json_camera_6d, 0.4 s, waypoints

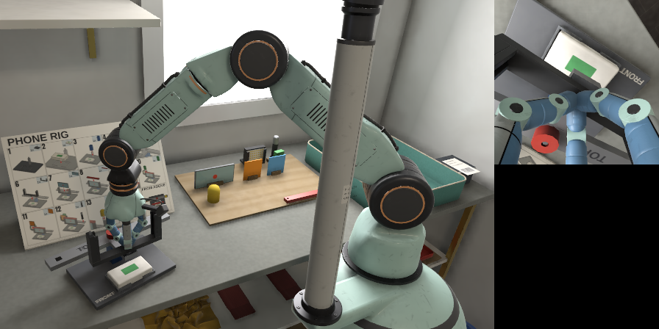R -284 185 979, -8 87 48, -68 30 -66, 0, tips 0 -6 144, 5 3 144, -6 3 144. Base. Camera 772, 8 -87 -48
{"arm": {"position": [-0.284, 0.185, 0.979], "rotation": [0.724, 0.388, -0.571, -0.685, 0.303, -0.663], "gripper": 0.000, "thumb": [0.000, -0.006, 0.144], "index": [0.005, 0.003, 0.144], "middle": [-0.006, 0.003, 0.144]}, "base": [0.000, 0.000, 0.000]}

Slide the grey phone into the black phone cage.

{"arm": {"position": [-0.285, 0.175, 0.971], "rotation": [0.718, 0.395, -0.573, -0.689, 0.292, -0.663], "gripper": 0.011, "thumb": [0.000, -0.014, 0.146], "index": [0.012, 0.007, 0.146], "middle": [-0.012, 0.007, 0.146]}, "base": [0.000, 0.000, 0.000]}
